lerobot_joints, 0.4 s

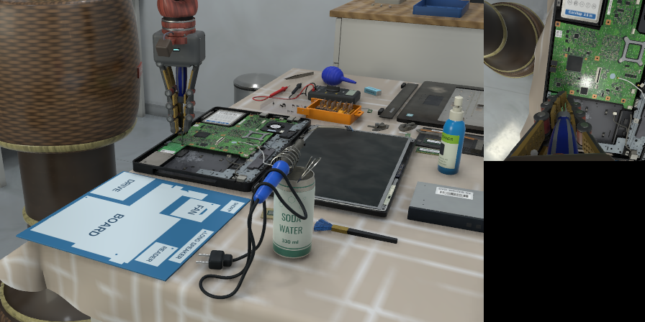R joints 46 47 -2 132 3 3 -126, 324 -302 64, 0 0 -100, 98 -22 0, 11. Torso joints 258. Base. Camera 416 -1443 457, 2 92 -39, 100 -2 1
{"j1.pos": 46.0, "j2.pos": 46.6, "j3.pos": -2.1, "j4.pos": 131.9, "j5.pos": 2.6, "j6.pos": 3.3, "j7.pos": -126.0, "grip.pos": 8, "t1.pos": 258.2, "forward.pos": 0.0, "left.pos": 0.0, "turn_left.pos": 0.0}

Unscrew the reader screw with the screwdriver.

{"j1.pos": 46.0, "j2.pos": 46.4, "j3.pos": -1.7, "j4.pos": 131.4, "j5.pos": 0.9, "j6.pos": 3.7, "j7.pos": -70.4, "grip.pos": 1, "t1.pos": 258.2, "forward.pos": 0.0, "left.pos": -0.1, "turn_left.pos": 0.0}
